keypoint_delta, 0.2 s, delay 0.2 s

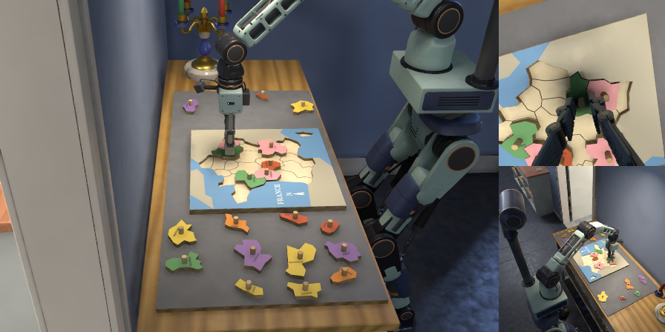R -32 796 1305, 0 100 1, -7 -1 100, 25. Base. Camera 1650, 2 55 83, 100 -3 0

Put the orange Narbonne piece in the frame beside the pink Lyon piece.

R500476505500499500501499500
